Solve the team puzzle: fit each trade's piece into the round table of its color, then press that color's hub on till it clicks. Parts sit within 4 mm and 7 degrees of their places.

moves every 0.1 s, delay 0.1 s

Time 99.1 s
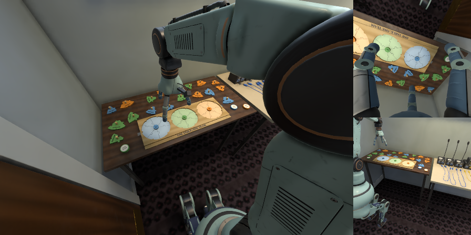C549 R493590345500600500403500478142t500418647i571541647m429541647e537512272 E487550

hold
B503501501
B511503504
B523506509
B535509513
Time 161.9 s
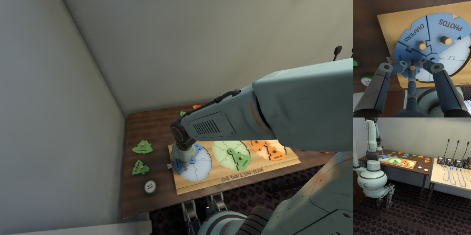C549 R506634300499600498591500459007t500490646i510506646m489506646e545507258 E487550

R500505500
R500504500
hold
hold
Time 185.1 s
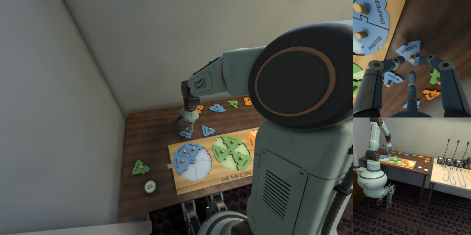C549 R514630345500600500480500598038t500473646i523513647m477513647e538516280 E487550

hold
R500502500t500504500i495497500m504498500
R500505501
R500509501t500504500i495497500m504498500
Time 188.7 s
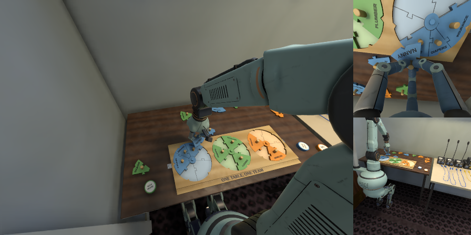C549 R522624325500600500401500512007t500487646i508504645m490506646e545508261 E487550

R507500482499468500500
R507499482499468500500
R507500483500468500500
R507500483500468500500
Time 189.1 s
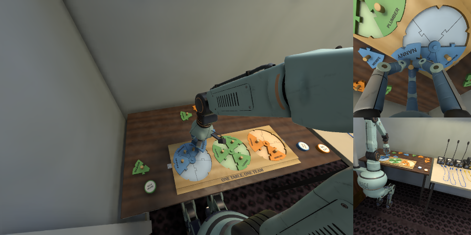C549 R525624318500600500406500465007t500487646i508504645m490506646e547506255 E487550

R507500483500468499500
R506500484500470499500i483490488m518488488
R505500485500474500500
R504501489500480500500
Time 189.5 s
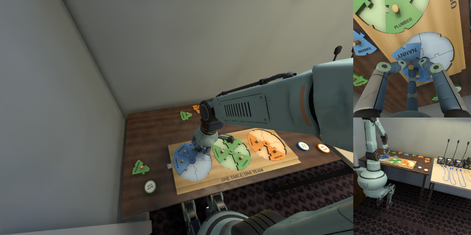C549 R528625310500600500433500426007t500487646i508504645m490506646e549505248 E487550

R503504493500487500500
R502510496499493500500
R501516499
R500516500500500500500
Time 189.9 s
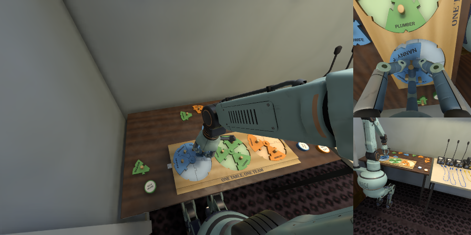C549 R530627307500600500450500413007t500487646i508504645m490506646e550505247 E487550

R500513500
R500507500
hold
hold
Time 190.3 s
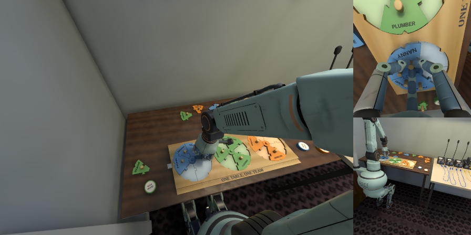C549 R530632307500600500451500413007t500487646i508504645m490506646e548506251 E487550

hold
R500501500501499500500
R500501500503498501500
R500502500503498501500
R500504500
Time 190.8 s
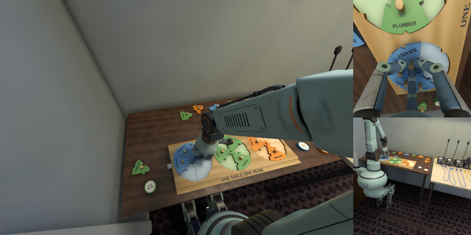C549 R530632307500600502452501412007t500487646i508504645m490506646e549506250 E487550

R500505500
R500505500
R500505500
R500505500
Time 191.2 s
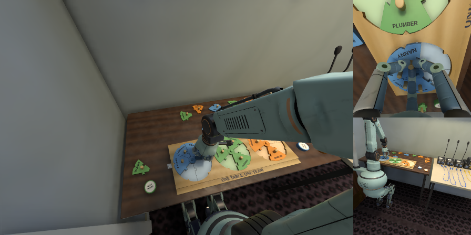C549 R530634307499600503453502412007t500487646i508504645m490506646e548506252 E487550

R500504500
hold
hold
R500500500
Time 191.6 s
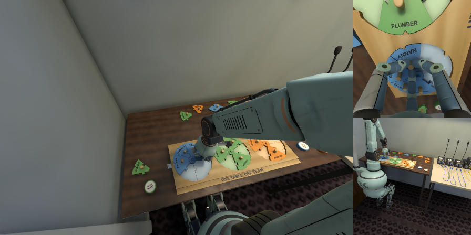C549 R530636307499600503453502412007t500487646i508504645m490506646e548506253 E487550

hold
hold
Rt500515492i484490490
Rt500509495i490494494m511492493
Rt500502499i498499499m502499499
Rt500498500i501501500m499501500
R500501501t500498500i502501500m498501500
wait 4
R500489500t500491500i510506500m491505500
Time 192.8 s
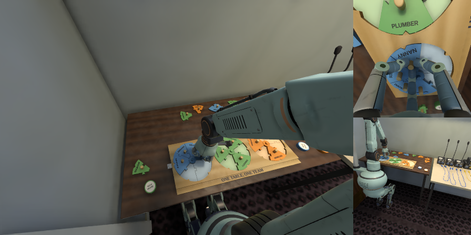C549 R530636307499600503453502412012t500484646i510506646m487507646e548506253 E487550

R500478500499500500500t500488500i512507500m490506500
R500473499498500499500t500491501i511507501
R500475500497500499500m495503501
R500485501
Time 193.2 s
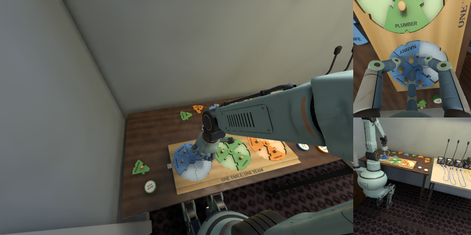C549 R530627307500600501452501412035t500473646i521512646m479512646e550505246 E487550

R500495500
hold
hold
B500499500
B500496500
